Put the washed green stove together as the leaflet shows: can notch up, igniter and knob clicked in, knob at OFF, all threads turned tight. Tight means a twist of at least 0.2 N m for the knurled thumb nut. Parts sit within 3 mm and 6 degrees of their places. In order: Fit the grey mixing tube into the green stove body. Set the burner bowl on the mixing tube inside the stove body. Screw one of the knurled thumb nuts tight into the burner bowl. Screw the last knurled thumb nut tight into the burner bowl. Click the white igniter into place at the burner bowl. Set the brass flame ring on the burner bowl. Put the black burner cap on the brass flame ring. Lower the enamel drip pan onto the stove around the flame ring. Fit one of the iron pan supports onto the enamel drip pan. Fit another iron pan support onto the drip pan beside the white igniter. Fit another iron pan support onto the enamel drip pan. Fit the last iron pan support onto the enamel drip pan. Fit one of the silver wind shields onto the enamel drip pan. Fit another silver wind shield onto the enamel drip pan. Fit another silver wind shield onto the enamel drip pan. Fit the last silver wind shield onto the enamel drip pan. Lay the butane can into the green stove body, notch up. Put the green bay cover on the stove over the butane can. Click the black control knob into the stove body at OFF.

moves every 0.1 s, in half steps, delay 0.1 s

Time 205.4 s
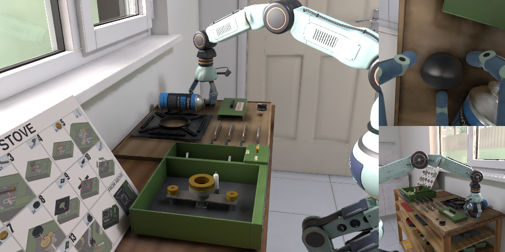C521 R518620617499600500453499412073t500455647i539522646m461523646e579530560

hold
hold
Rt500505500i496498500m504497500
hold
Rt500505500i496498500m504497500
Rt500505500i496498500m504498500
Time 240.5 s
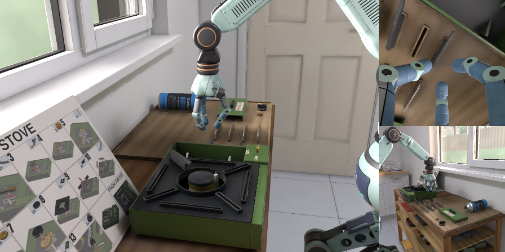C521 R514601501499600499403500523032t500476646i521512646m479512647e587489492

R500544500
hold
hold
R500500500
Rt500503500i497498500m503498500
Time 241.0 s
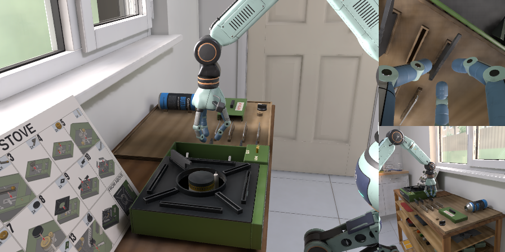C521 R514609501500600499403500523032t500476646i521512646m479512647e583492493

R500506500t500505500i496498500m504498500
R498514501i496498500m504498500
R498522501t500505500i496497500m504498500
R500524500t500505500i496497500m504497500
R500522500i496497500m504497500
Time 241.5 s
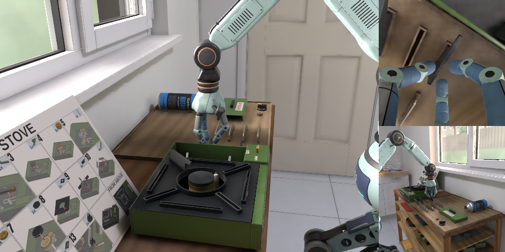C521 R514613501500600500403500523021t500482646i516509647m484510647e581493493

R500516500501500502500t500505500i496498500m504497500
R500510500t500505500i495498500m505498500
R500506500t500505500i495498500m505498500
Rt500499500i495497500m505497500
Rt500499500i500499500m505497500
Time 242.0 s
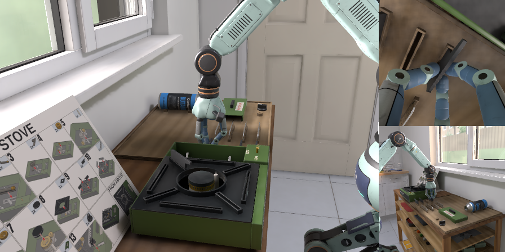C521 R514616501499600500403499523008t500488647i510507647m490507647e580495494

Rm505496499
Rt500503499i496497498m504497498
Rt500514493i483490489m515491489
Rt500523486i473484479m524485479
Rt500527483i470482474m528482474
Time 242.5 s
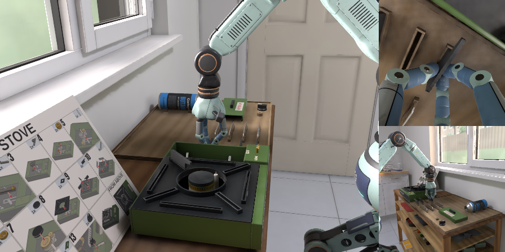C521 R514616501499600500403499523001t500488647i506504645m495504646e580495494

Rt500525484m528483474
Ri472483475
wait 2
R500494500
R500484500
R500466500
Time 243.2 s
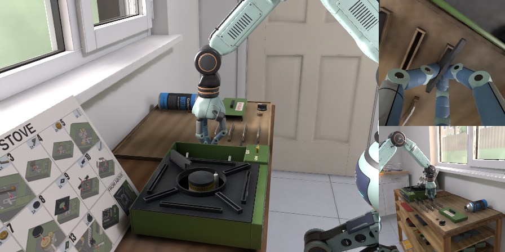C521 R514614501499600500403499523000t500489646i505504645m495504645e580494493

R502448499
R506430484500508500500
R508418463499520498500
R512430434499530498500
R518452409499538498500
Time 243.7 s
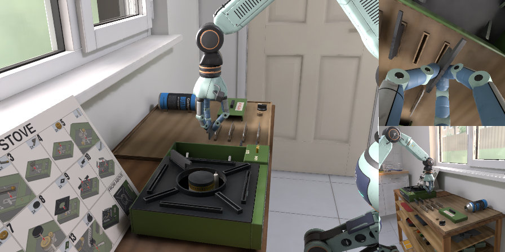C521 R515598496499600500405499532000t500489646i505504645m495504645e588488491

R522472396499544498500
R522486391499546498500
R521496392499546498500
R521500392497546499500
R522502394497544499500
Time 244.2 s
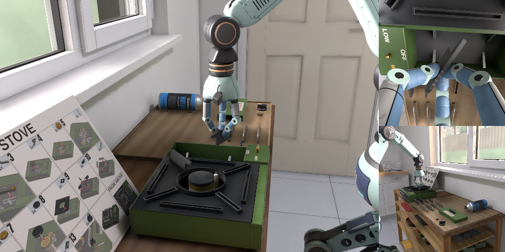C521 R521593467500600500427500568000t500489646i505504645m495504645e594484483

R522506396499540498500
R519512411500530500500
R513516431498520501500
R508512461
hold
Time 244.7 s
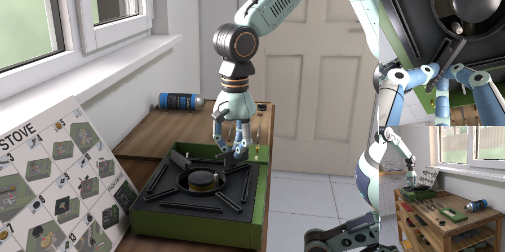C521 R526595443500600499449501586000t500489646i505504645m495504645e593485474

R500500500
hold
hold
R498502501
R498506501
R500508500
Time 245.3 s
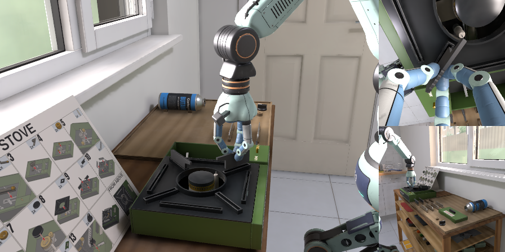C521 R526596442500600499449501586000t500489646i505504645m495504645e592485474

R500510500
R500508500
R500508500
R500508500
R500508500
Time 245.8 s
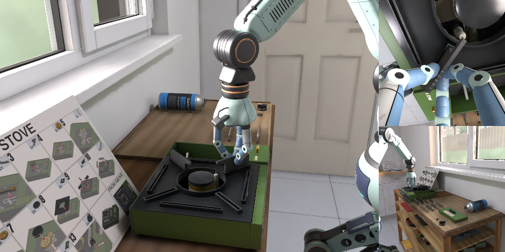C521 R526598442500600499449501586000t500489646i505504645m495504645e591486473

R500508500
R500508500
R500506500
hold
R500500500
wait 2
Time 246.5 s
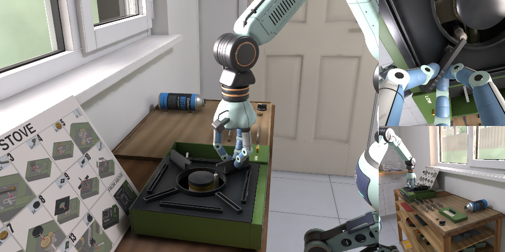C521 R526600442500600498449501586000t500489646i505504645m495504645e591486473

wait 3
Rt500517490i481488485m519488485
Rt500504498i495497497m505497497
Rt500498500i501501500m499501500
R498500501t500497500i503502500m497502500
Rt500494500i507504500m493504500
R500500500t500487500i512506501m488506501
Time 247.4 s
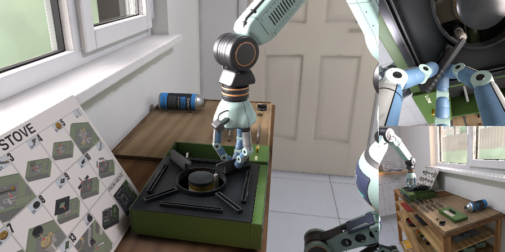C521 R526600442500600498449501586005t500486646i507505646m493505646e590486473

Rt500489500i511506501m488506501
Rt500495500i508504501
hold
Ri502501500
Rt500501500
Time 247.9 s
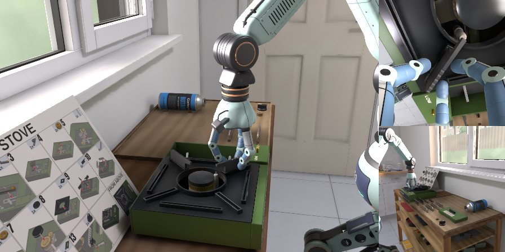C521 R526600442500600498449501586031t500475646i520512646m480512647e590486473

Ri501500500
R500498500
hold
R500494500
R500488500
R500478504499498498500
R503466519499494498500
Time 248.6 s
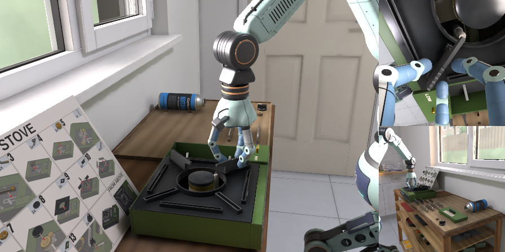C521 R526598442500600498449501586031t500476646i520512646m480512647e591486473

R509460540500488500500
R516468574501476502500
R520480606501464502500
R522490618502456499500
R522500618502450499500
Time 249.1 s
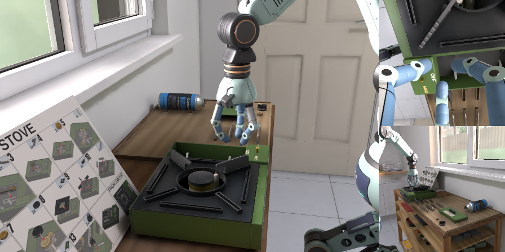C521 R530590462500600498431501572031t500476646i520512646m480512647e602479483

R523512616503448501500
R521526612503450501500
R519550602502454499500
R515570582502460499500
R510576548503470501500
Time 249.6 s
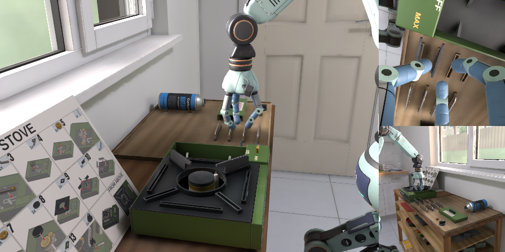C521 R535596489500600499407500538031t500476646i520512646m480512647e604479488

R503562521503482501500
R501534506
hold
hold
R500508500500498500500t500502500i499499500m502499500
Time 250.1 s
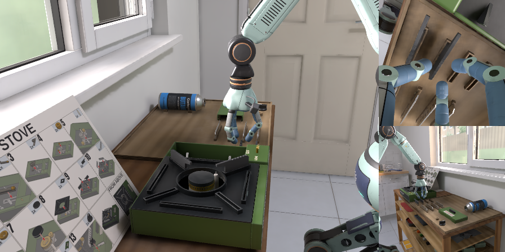C521 R536608496500600500403500523031t500476646i520512646m480512647e597482491

R500518500500496500500t500505500i496498500m504497500
R500524500m504497500
R500526500t500505500i496498500m504497500
R500520500t500505500i496498500m505497500
R500514500t500505500i496498500
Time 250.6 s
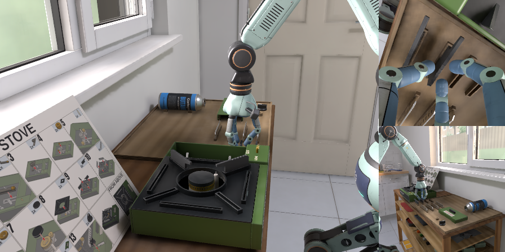C521 R536614496500600500402500522021t500482646i516510646m484509647e593485491

R500510500t500505500i496497500m505497500
R500508500t500505500i496497500m505497500
Rt500505500i496497500m505497500
Rt500499500i496497500m501500500
Rt500499500i495497500m500500499
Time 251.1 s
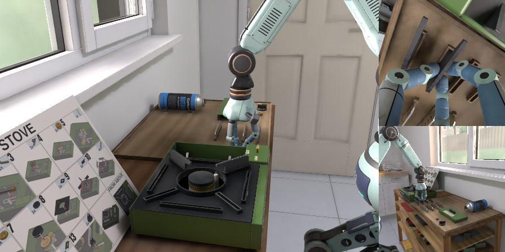C521 R536616496500600500402500522009t500488647i512507647m490506647e592485491

Ri495497499
Ri495497499
Rt500506497i494496496m506496497
Rt500516492i483489488m518489489
Rt500524485i474484477m527484478
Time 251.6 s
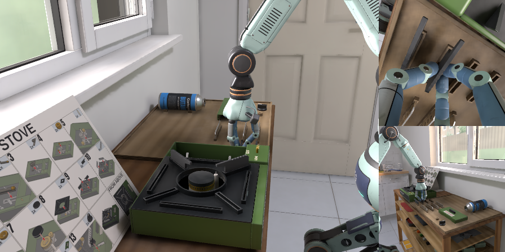C521 R536616496500600500402500522005t500487647i506505647m491506646e592485491

Rt500526483i472482473m528483475
Rm527484476
R500498500i472483474
R500490500t500524484
R500480500
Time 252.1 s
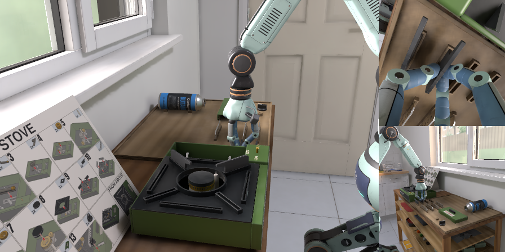C521 R536616496500600500402500522000t500489646i505504645m494504644e592485491

R499460498500492500500
R496440493500480500500
R486418476500464500500
R473408458500450500500
R462420441500440500500
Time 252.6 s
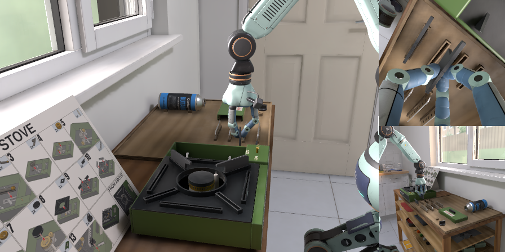C521 R534600492499600500400499502000t500489646i504504645m494504644e602480489

R453440427500434500500
R451460422500432500500
R451474422500434500500
R452484424500434500500
R452490424501432502500
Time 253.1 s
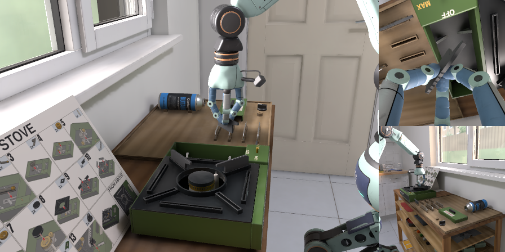C521 R521586472499600500418499442000t500489646i504504645m494504644e596482483

R452494425501434502500
R452498425500434500500
R452500425500432500500
R452500425500432500500
R451500422500434500500
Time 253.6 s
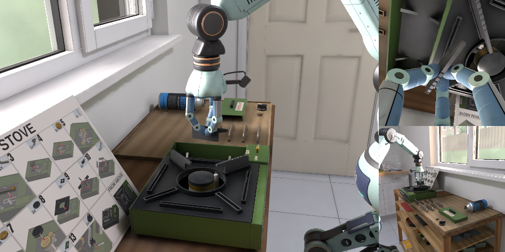C521 R509586453499600501463500407000t500489646i504504645m494504644e587488476

R449502418500434500500
R444504414501434502500
R442506408501434502500
R440514405500438500500
R443522410500448500500
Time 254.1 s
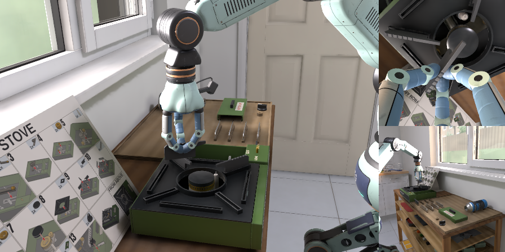C521 R495586430498600501526501403000t500489646i504504645m494504644e574503463

R458538436499464503500
R478548468499482503500
R491530491
hold
R500500500498500501500
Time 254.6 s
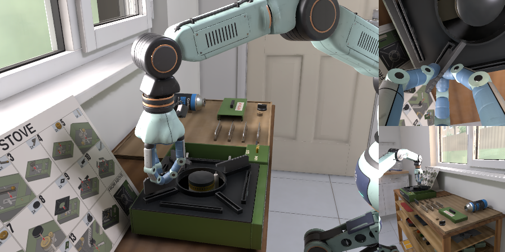C521 R486596416498600501552502415000t500489646i504504645m494504644e564521453

hold
hold
hold
R501500502
R503502501
R503504501503498501500
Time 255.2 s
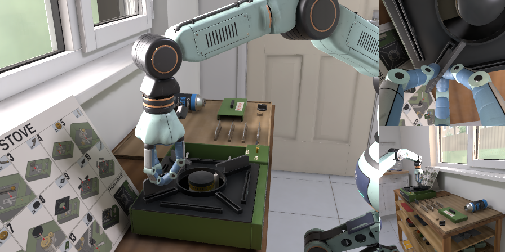C521 R486596416498600500552501415000t500489646i504504645m494504644e565520453

R503504501
R503506501500500500500
R501508502
R500508500
R500508500
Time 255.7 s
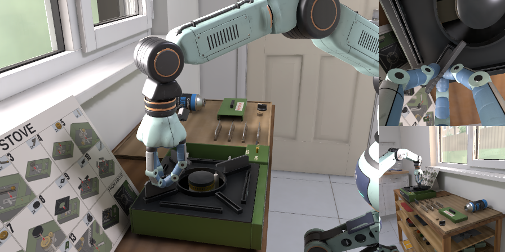C521 R486597416498600501553502415000t500489646i504504645m494504644e565520453

R500510500
R500510500
R500508500
R500508500
hold
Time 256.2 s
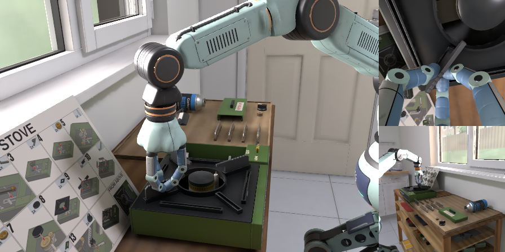C521 R486600416498600501553502415000t500489646i504504645m494504644e565521453

hold
R500504500t500519489i478486482m521487483
Rt500507497i492495495m508495495
R502502499t500499500i501500500m499500500
Rt500497500i503501500m497502500
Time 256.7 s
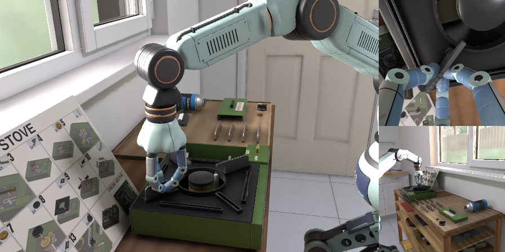C521 R486600416497600501553502415001t500489646i505505646m494505645e564521453

Rt500496500i504502500m496502500
Rt500487500i513506501m489506501
Rt500487500i514507501m489506502
Rt500493500
Ri505502500m495502501
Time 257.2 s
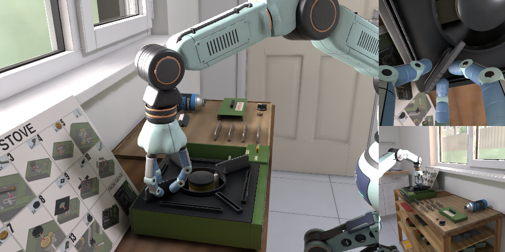C521 R486601416498600501553502415030t500474646i519512646m482511646e565520453

Rt500502500
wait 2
R500498500m499500500
hold
R500496500
R500490500
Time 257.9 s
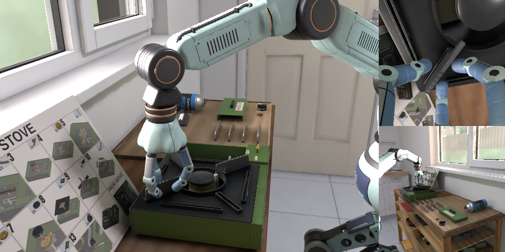C521 R486600416498600501553502415031t500476646i520512646m479512647e565520453

R500480500
R506466508500498500500
R516456519500494500500
R538456546501490502500
R559462571501484502500
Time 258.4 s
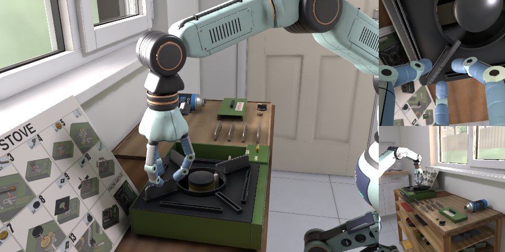C521 R488593418497600501555502416031t500476646i520512646m479512647e567516455

R570472584501480502500
R573484587501478502500
R574492588503476501500
R575496590504474503500
R575500590504474503500
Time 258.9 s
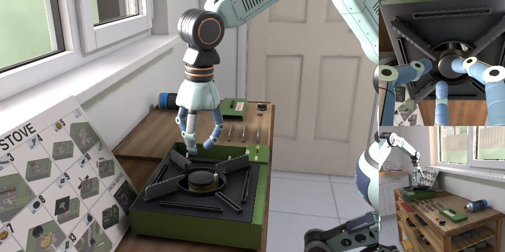C521 R506587440494600501569505428031t500476646i520512646m479512647e585491471

R575500590503474501500
R575502590504472503500
R575504590504472503500
R574508588504472503500
R574514588505474502500
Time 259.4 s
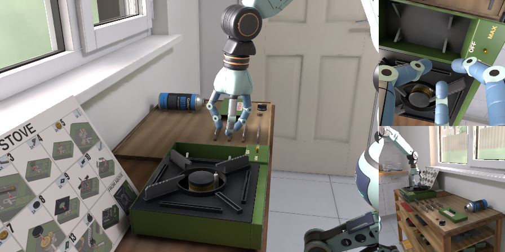C521 R529587467489599501586510451031t500476646i520512646m479512647e609476485

R573524585505474502500
R568536580504476503500
R559556571503480501500
R549572559504482500500
R530574539504486500500
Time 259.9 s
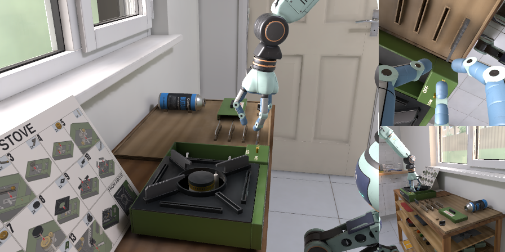C521 R545595487486599501594513469031t500476646i520512646m479512647e618474488

R514564520503490501500
R505538506
hold
hold
hold
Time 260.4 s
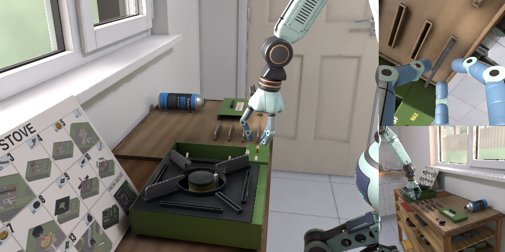C521 R550609493486599501596514477031t500476646i520512646m479512647e610476489

R496508502t500504500i496498500m505497500
R495518503
R496522502t500504500i496498500
R498522501t500504500i496498500m505497499
R498518501t500504500i496498500m505497500
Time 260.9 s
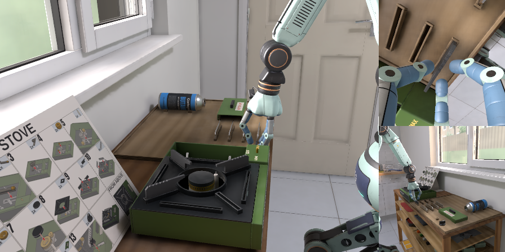C521 R549612493486599502596514477022t500481646i517510646m484509647e606478489

R498514501t500504500i496498500
R498508501t500504500i496497500m504498500
R498504501t500504500i496497500m505497500
R500502500t500504500i496497500m505497500
R500502500t500502500i496498500m505497500
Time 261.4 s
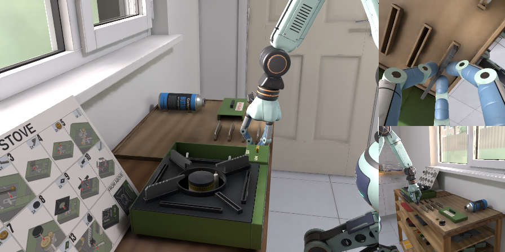C521 R549615494486599502596514477010t500486646i512507647m489506647e604479490

Rt500499500i495497500m506496499
Ri495497500
Ri495497500
Rt500511495i488493492m512492491
Rt500521489i477487481m524486481
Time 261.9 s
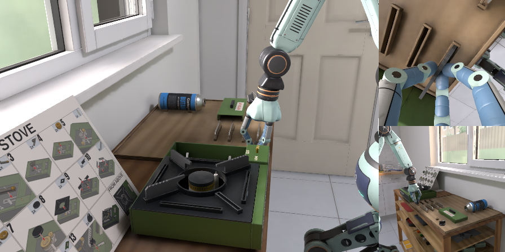C521 R549615494486599502596514477005t500484647i507504648m494504648e604479490

Rt500528483i470482471m532481470
Rt500525484m531481471
hold
R497498499
R497490499
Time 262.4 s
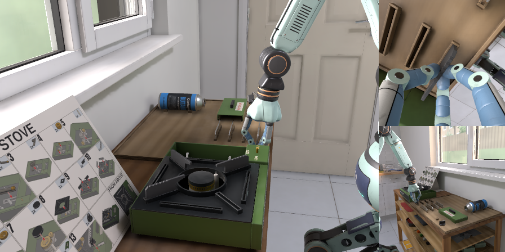C521 R549615494486599502596514477000t500490645i505505646m495505647e603479490

R497478499
R497460499500508500500
R495440494498518501500
R490420476496534497500
R483410455496550495500
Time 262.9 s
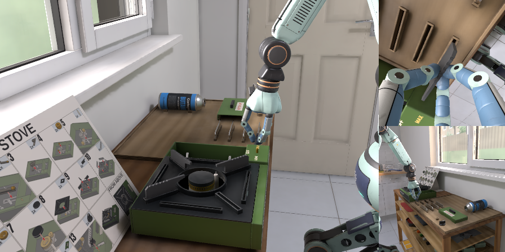C521 R548605492486599502594514468000t500490645i505504646m495504647e614475488

R475420434496560495500
R471440423495564494500
R469460417495566494500
R467474418497566495500
R468482420497566495500
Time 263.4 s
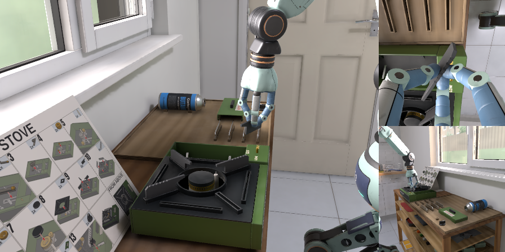C521 R541588473493600504561507421000t500490645i505504646m495504647e614475485

R469488419498568496500
R470494421498568496500
R470498421498566496500
R471500423501564497500
R470500421503566496500
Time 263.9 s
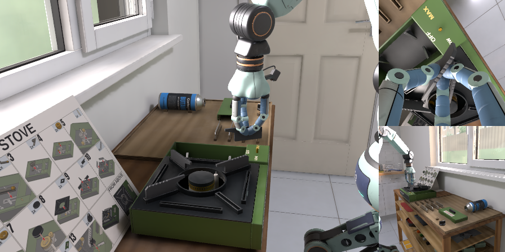C521 R534586453500600505509505401000t500490645i505504646m495504647e603479479

R469502419503566496500
R468504416504566498500
R466506412504566500500
R466508408506566499500
R463516402505562497500
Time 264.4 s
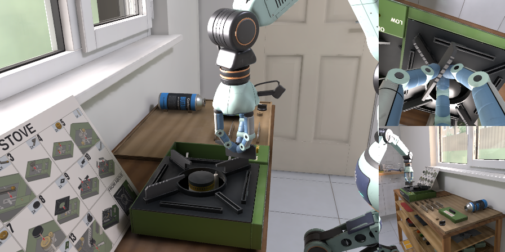C521 R526586430507599507449510414000t500490645i505504646m495504647e590488467

R464526404506558499500
R472538425504546500500
R483544451503530501500
R491528478501516502500
hold
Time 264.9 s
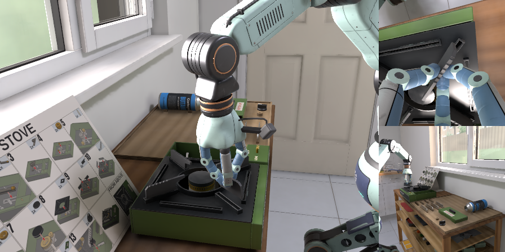C521 R518595408513599509416515448000t500490645i505504646m495504647e577505451

hold
hold
R500500500499500498500
R500502500502500495500
R500502500506500490500
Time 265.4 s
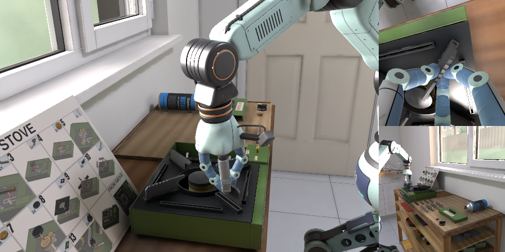C521 R518596407513599508415515449000t500490645i505504646m495504647e577505451

R501502497508500489500
R501504497508500489500
R502502499508500489500
R502502499508500489500
R501506497
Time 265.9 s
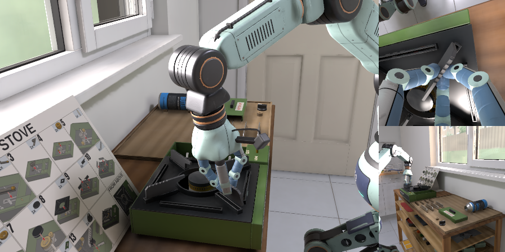C521 R518596407522596514417526451000t500490645i505504646m495504647e573512447

R499508498
R498508501
R498510501
R500510500
R500508500
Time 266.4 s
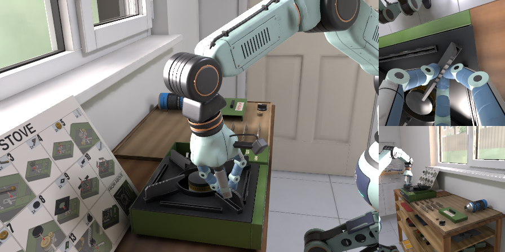C521 R518599407525596516418530451000t500490645i505504646m495504647e571516445

R500508500
R500510500
hold
hold
R499500498
